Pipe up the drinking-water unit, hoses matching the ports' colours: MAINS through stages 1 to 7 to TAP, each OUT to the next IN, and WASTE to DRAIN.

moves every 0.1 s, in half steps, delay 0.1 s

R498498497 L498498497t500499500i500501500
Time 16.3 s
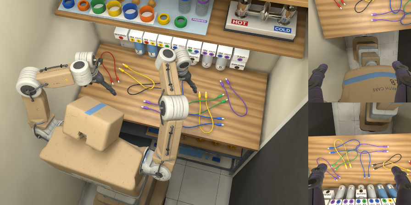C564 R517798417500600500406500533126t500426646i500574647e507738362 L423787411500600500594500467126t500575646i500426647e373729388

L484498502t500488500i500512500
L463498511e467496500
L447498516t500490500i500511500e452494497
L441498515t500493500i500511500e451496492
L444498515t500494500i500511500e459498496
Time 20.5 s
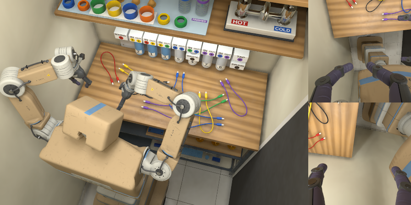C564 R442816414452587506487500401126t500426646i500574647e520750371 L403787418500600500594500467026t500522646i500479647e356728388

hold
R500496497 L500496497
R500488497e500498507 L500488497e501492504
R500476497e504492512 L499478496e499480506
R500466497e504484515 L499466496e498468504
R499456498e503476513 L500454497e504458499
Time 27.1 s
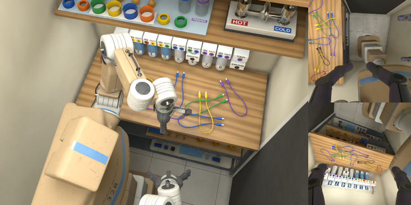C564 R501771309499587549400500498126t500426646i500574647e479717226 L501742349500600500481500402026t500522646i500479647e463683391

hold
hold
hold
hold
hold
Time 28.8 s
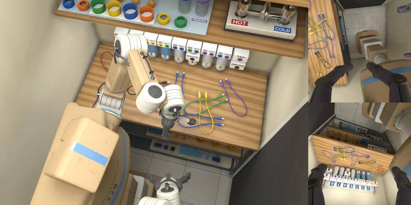C564 R501771309500587549400500499126t500426646i500574647e478717225 L502750347491600499465495406026t500522646i500479647e476688394

L500540493491522512500e553532517
L498542491490522513500e556536517
L498546491487524513500e559544521
L496546491484524512500e558550523
L494550489483524513500e558558526
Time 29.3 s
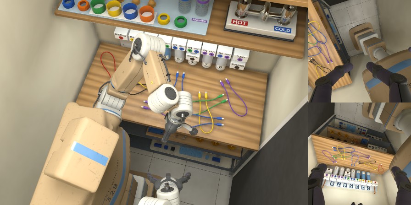C564 R501771309500587549400500499126t500426646i500574647e478717225 L502763345478597491446480418026t500522646i500479647e490698400

L491550489480522513500e555562526
L491550489477522513500e553570530
L490550490476520511500e548576533
L490550490474518509500e542580536
L489552489472514509500e536588538
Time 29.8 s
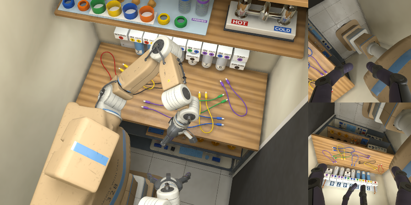C564 R501771309500587549400500499126t500426646i500574647e478717225 L501775342466592480436461434026t500522646i500479647e503717409

L489552489469512509500e529594541
L490550493469508506500e517594545
L489548496470504503500e507594548
L490548500470500503500e496596551
L493548500472492503500e486592551
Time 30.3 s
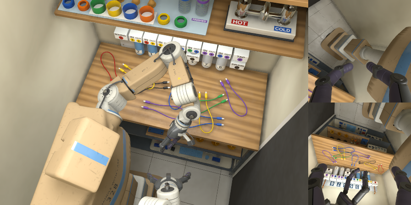C564 R501771309500587549400500499126t500426646i500574647e478717225 L499790340458580457434441454026t500522646i500479647e507741421

L502546499476480508500e477586548
L512540493483464518500e473578541
L524538492490448533500e467578536
L535538496496436544500e463572534
L542544506498430550500e457564536
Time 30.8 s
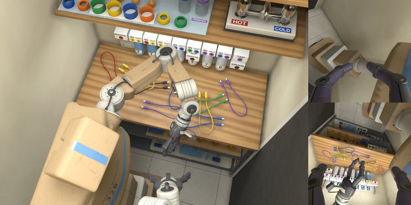C564 R501771309500587549400500499126t500426646i500574647e478717225 L503800339462566435461425447026t500522646i500479647e499762432

L546552518502426552500e450556536
L546558530505428552500e447548533
L544568544507428552500e444538533
L542576558512426551500e442530532
L539582574515426552500e442518532
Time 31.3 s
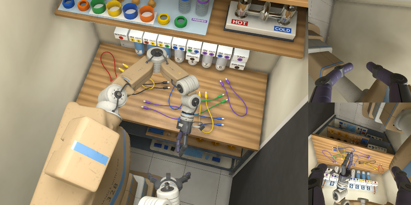C564 R501771309500587549400500499126t500426646i500574647e478717225 L516816346483555418537427443026t500522646i500479647e484773441

L533586586516426551500e445508530
L525586599518426549500e446500529
L522582604517430542500e448496525
L527564588513448520500e457504516
L541532554505474484500e468524504
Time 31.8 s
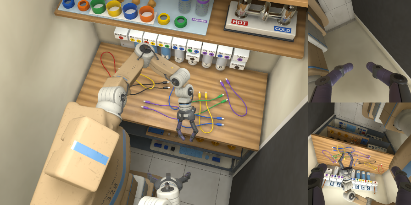C564 R501771309500587549400500499126t500426646i500574647e478717225 L527840373512565425590460480026t500522646i500479647e470774448

L557500525499496453500e468548494
L563484523501504439500e463560488
L559482541505500438500e455560487
L551484564511494439500e445556487
L544480577513484442500e434556483
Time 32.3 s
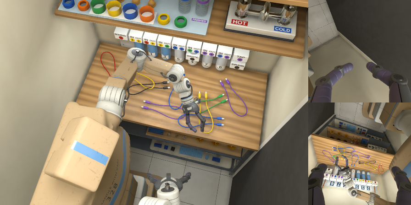C564 R501771309500587549400500499126t500426646i500574647e478717225 L542838382539555427566427480026t500522646i500479647e459787446

L535476589514474446500e425560474
L524472600515464451500e416562466
L510474605516452462500e412564454
L501476587509442478500e417570435
L498476547493436490500e437576417
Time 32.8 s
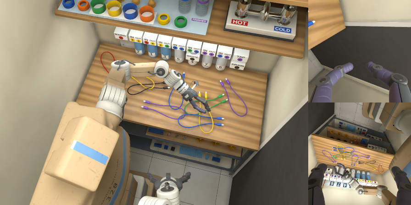C564 R501771309500587549400500499126t500426646i500574647e478717225 L549833410581540457538409485026t500522646i500479647e437802436

L498472507479436499500e454576404
L494464492468434502500e468572396
L485460494462436504500e477560391
L472462503460438503500e484550391
L462466519452432504500e490542392
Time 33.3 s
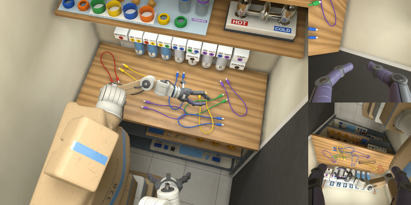C564 R501771309500587549400500499126t500426646i500574647e478717225 L547825413593537498535412532026t500522646i500479647e428819410

L455482550435418504500e501534396
L451508581416404502500e513524409
L450536596408402498500e524518429
L448556593410404494500e529514445
L448562580416408492500e528510458
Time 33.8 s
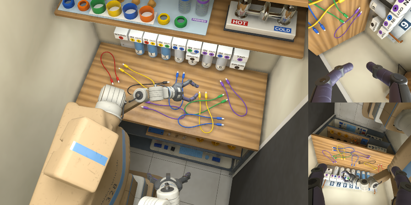C564 R501771309500587549400500499126t500426646i500574647e478717225 L534831434577552537481462591026t500522646i500479647e430825390

L446566564421414490500e529508465
L445566550429418489500e528506471
L444564535436422489500e525506476
L446560521443426491500e521504484
L449558512446430491500e517502489
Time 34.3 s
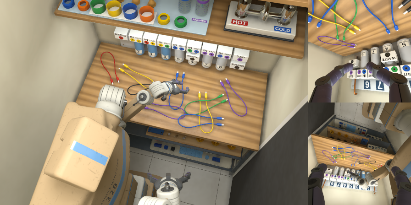C564 R501771309500587549400500499126t500426646i500574647e478717225 L521848445554572545425516564026t500522646i500479647e437826380

L452552504452438494500e512500496
L457546500458444494500e507500500
L462538494464452495500e504500502
L467534490469456496500e506502501
L473528488473462498500e506502498
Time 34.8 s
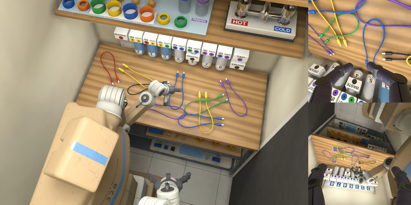C564 R501771309500587549400500499126t500426646i500574647e478717225 L510862444537586537407536508026t500522646i500479647e440826377

L479524483479470499500e504500502
L481516489484476499500e501500504
L487510490487484500500e501500502
L491506494493490500500e498500504
L494502499497496500500
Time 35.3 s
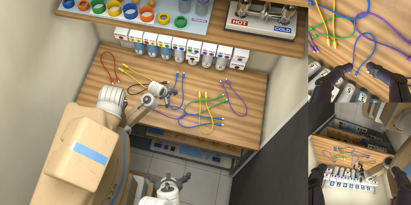C564 R501771309500587549400500499126t500426646i500574647e478717225 L506867441530591530409537481026t500522646i500479647e441826376

L497498500
hold
hold
hold
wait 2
L496496498
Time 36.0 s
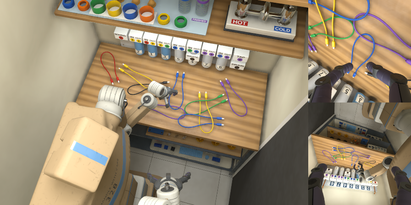C564 R501771309500587549400500499126t500426646i500574647e478717225 L505868441530591529409537480026t500522646i500479647e442826376

hold
L499496498
L499496498
hold
L494500502
L487506510
L480514520497496502500
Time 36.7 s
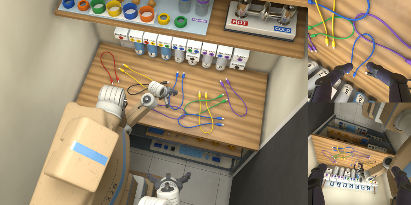C564 R501771309500587549400500499126t500426646i500574647e478717225 L505868441530591529409537480026t500522646i500479647e443826374

L472526532488484507500
L464534542478472514500
L463536544472462519500
L464532542473462521500
L466530538479472516500
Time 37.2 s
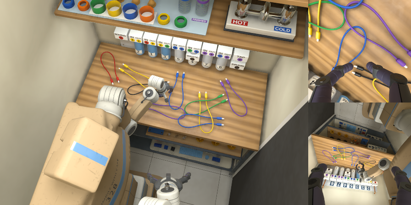C564 R501771309500587549400500499126t500426646i500574647e478717225 L497876450515597519413522456026t500522646i500479647e449826387

L472526532487482510500
L479518521
L484508512
L492502503
hold
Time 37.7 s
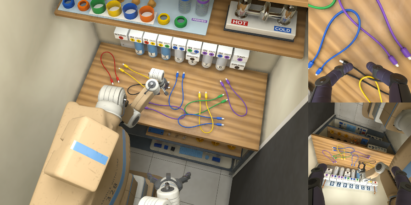C564 R501771309500587549400500499126t500426646i500574647e478717225 L492882457507599512417513445026t500522646i500479647e452825392

hold
L497496500
B497503499
B490510499
B482518498
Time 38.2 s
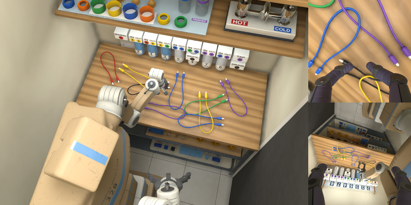C564 R501771310500587549400500500126t500426646i500574647e476717227 L491882458507599512417513446026t500522646i500479647e451825394

B474524497
B469529496
B466533495
B464535495
B466533496
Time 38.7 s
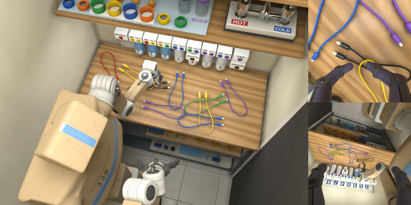C564 R487771328501587548400500501126t500426646i500574647e462717245 L480882477508599512416513447026t500522646i500479647e440825412

B470529496
B475524497
B481518498
B490509499
hold
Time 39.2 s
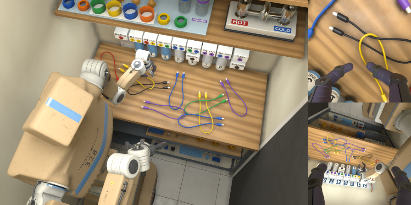C564 R478771341501588548400500502126t500426646i500574647e453717257 L473882489508599512416513448026t500522646i500479647e431825425

hold
hold
hold
hold
hold
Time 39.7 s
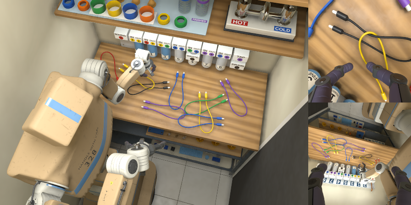C564 R478771341501587549400500502126t500426646i500574647e453717258 L473882489508599512416513448026t500522646i500479647e432825425

hold
hold
hold
hold
L483496508
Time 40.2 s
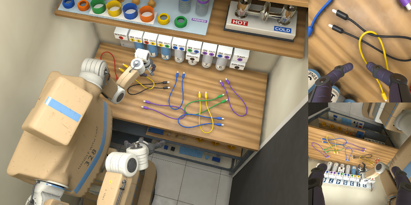C564 R478771341501587549400500502126t500426646i500574647e453717257 L473882489508599512416513448026t500522646i500479647e432825425

L467494520500498500500
L441494538500492503500
L419492555496484505500
L401490568494474509500
L393490574495468514500
